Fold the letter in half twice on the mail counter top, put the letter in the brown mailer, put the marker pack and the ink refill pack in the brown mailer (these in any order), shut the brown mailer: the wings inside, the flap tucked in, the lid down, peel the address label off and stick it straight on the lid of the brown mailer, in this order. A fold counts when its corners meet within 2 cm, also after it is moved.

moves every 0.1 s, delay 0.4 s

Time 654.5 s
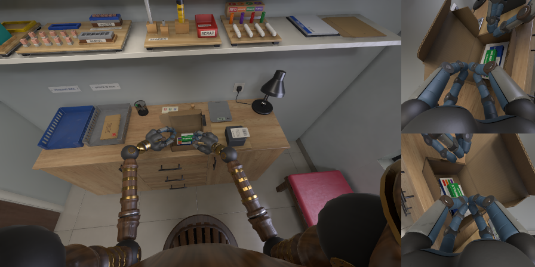C555 R497704390442543569576500565006t500487680i513500680m500513679r487500679e573677243 L458697395565534568573498432007t500513679i512500679m500487680r472500684e436677242 E495555

L464493517503514497500
Ri499500499r489499505 L465493517502514497500
Rr486499507 L472493513501512498500
Rr484498508 L484495506500507500500
Rr482498508 L494498501500503501500
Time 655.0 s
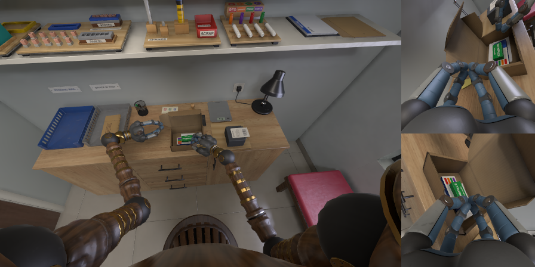C555 R495709390442543569577500564009t500486680i513500680m501515680r496501675e573677244 L441693403583524551553499415007t500513679i512500679m500487680r487500680e439672279 E495555

Rr480498509
Rr478498509
Rr476498510
Rr474497510
Rr472497511
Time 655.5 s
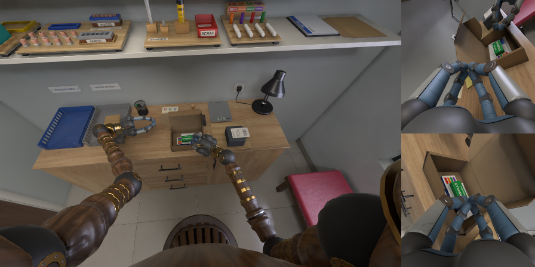C555 R496710390443544569577499564010t500486680i514500680m501516680r498501674e573677243 L429690408591518537537500407007t500513679i512500679m500487680r487500679e430660301 E495555

Rr471497511
Rr469497512 L501500500
Rr467497512
Rr466497513
Rr465497513
Rr463497513
Rr462497513 L501501504
Rr461496513 L501507521
Rr460496513 L501512538500499500500
